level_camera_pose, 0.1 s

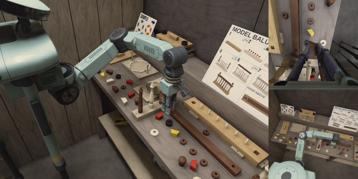R 150 617 674, 1 100 -1, -81 0 -58, 23. Base. Camera 763, 0 61 79, 100 0 0
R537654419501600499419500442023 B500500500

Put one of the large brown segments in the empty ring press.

R535645431500600499420499441000
